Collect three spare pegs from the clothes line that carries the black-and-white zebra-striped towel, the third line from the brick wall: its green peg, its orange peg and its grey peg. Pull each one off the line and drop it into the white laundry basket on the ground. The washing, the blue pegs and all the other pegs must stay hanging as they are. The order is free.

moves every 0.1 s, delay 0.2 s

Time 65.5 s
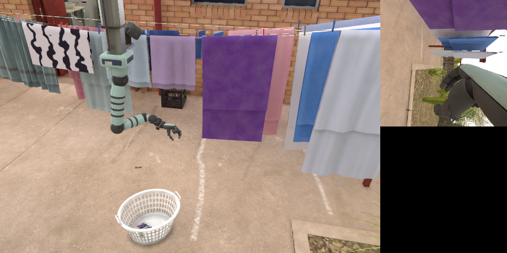C532 R480817720544557431589485543038t515520625i523574625m505574625r489540566l473538559e370792705

R512459530498494494500
R511459530498494494500
R510459531497494495500
R509459531497494495500
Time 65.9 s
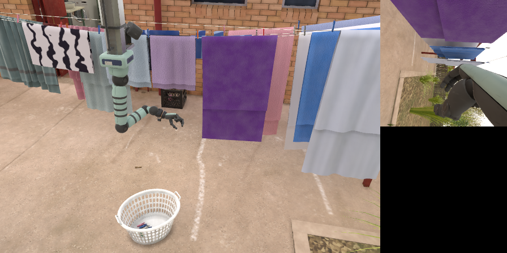C532 R485799734555551434582479552038t515520625i523574625m505574625r489540566l473538559e378793711

R510458531498494495500
R509458530498494495500
R508458531497494495500
R507459531497495495500
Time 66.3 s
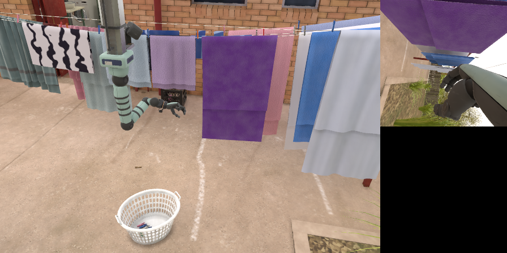C532 R489780748565544438575475561038t515520625i523574625m505574625r489540566l473538559e386793722

R507459532498495495500
R507458532498494495500
R506459531497494496500
R506459531497495496500
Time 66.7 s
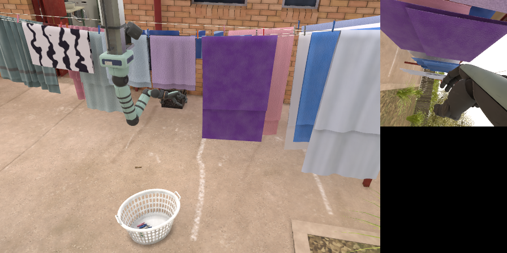C532 R492761762573537442568472568038t515520625i523574625m505574625r489540566l473538559e394790737

R506457531498495495500
R505457530498495495500
R504457530497495496500
R504457530498495496500
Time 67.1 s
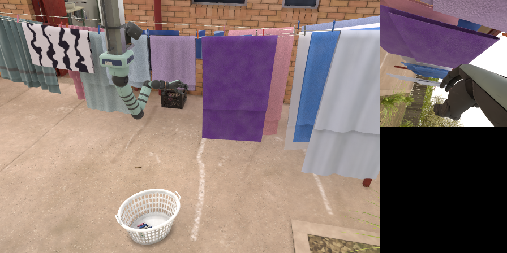C532 R495742776579530447561470574038t515520625i523574625m505574625r489540566l473538559e401784753

R503457529498495495500
R502457529498495496500
R503456529498495496500
R503455529498495496500
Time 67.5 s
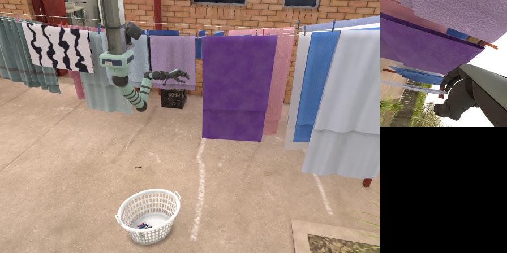C532 R496723789585523452553469579038t515520625i523574625m505574625r489540566l473538559e407774769

R502456528498495497500
R502456529498494497500
R502456529497494497500
R502457528497494497500
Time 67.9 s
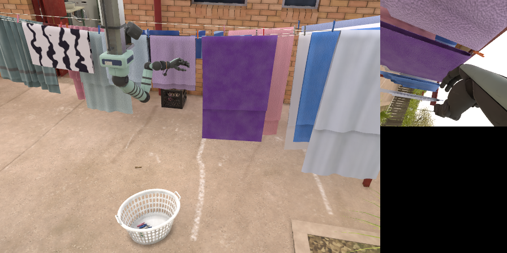C532 R497702802589517458545469584038t515520625i523574625m505574625r489540566l473538559e411760783

R502457529498494498500
R502457530498494498500
R501457531497493498500
R501458531496493498500
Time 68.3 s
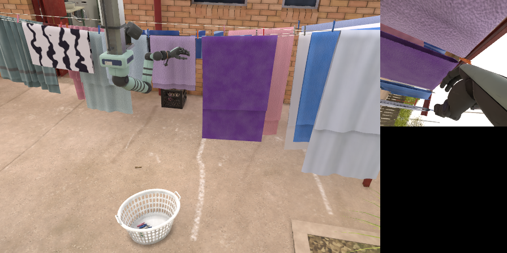C532 R498683816593512465537471589038t515520625i523574625m505574625r489540566l473538559e414744794

R502458532495493499500
R502460533495493499500
R502461535494493499500
R502463536493492499500
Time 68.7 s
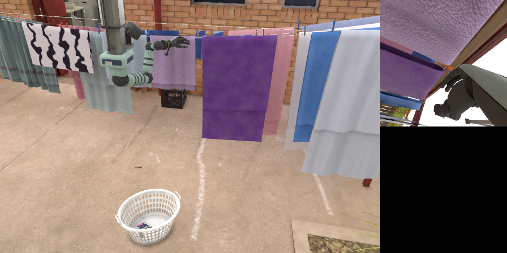C532 R499664830596508474527477594038t515520625i523574625m505574625r489540566l473538559e415726801

R503467537492492499500
R503473537491493500500
R502479533492493500500
R501485527493494500500
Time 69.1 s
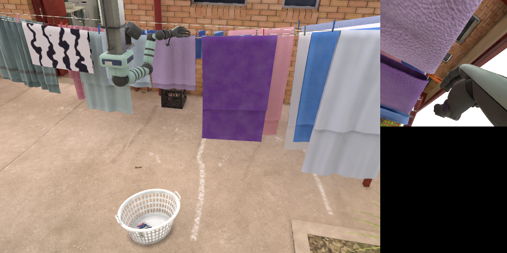C532 R500649847598505483517489598038t515520625i523574625m505574625r489540566l473538559e416708805

R501492519495496500500
R500495513497497499500
R500499506
R500499502499499500500
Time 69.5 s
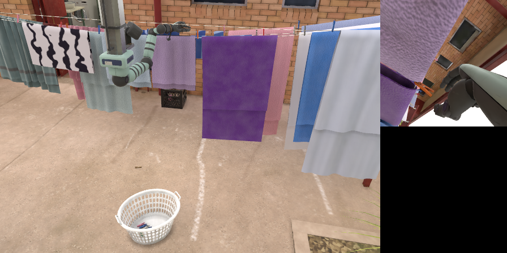C532 R500645856599504489511497599038t515520625i523574625m505574625r489540566l473538559e416700805

R501500500
hold
hold
hold
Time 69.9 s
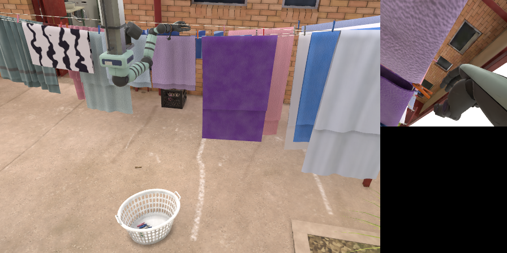C532 R500645857599503490510498599038t515520625i523574625m505574625r489540566l473538559e416700805

R503501502501500500500
R508502504502500500500
R515504505503500500500
R520506506503500501500
R521507505504500501500
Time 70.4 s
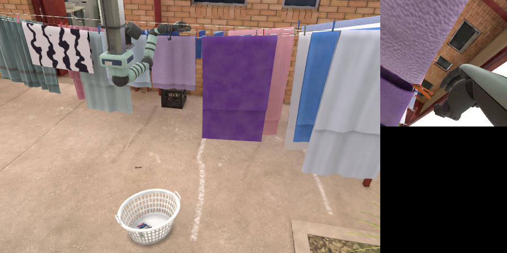C532 R503645858599504490510496599038t515520625i523574625m505574625r489540566l473538559e419701804

R520506504504500500500
R518506502502500500500
R516505501502500500500
R513505500
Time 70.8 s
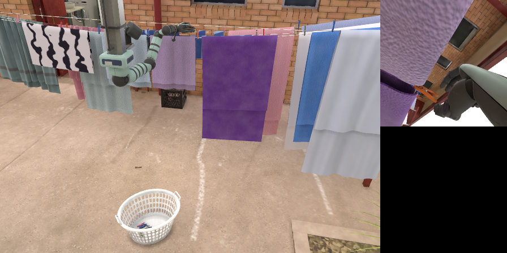C532 R512648860599505490511491599038t515520625i523574625m505574625r489540566l473538559e424702802

R510504499
R506502499
hold
hold
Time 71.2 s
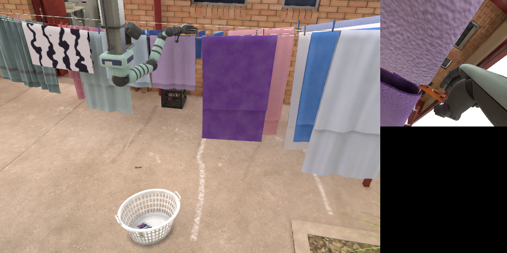C532 R517650860599506490511490599038t515520625i523574625m505574625r489540566l473538559e427703800

hold
R498499500t500502500m500498500
R497499500t500505500i500496501m500495500
R497500500t500505500m500495500
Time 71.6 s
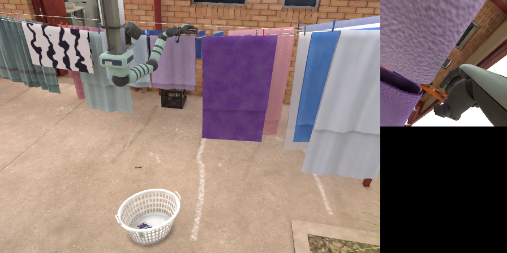C532 R517650860599506490511490599038t515521625i523574625m505573625r489540566l473538559e427703800

Rt500505500i500496500m500495500
R500500500t500504500i499494500m500495500
Rt500504500i499494500m500495500
Rt500504500i499494500m500495500
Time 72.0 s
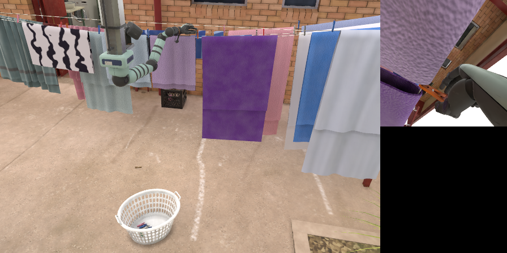C532 R516650860599506490511490599025t515527625i522569626m505567625r489540566l473538559e427704800

Rt500504500i499494500m500495500
Rt500504500i499494500m500495500
Rt500505500i499494500m500495500
Rt499500500m500500499
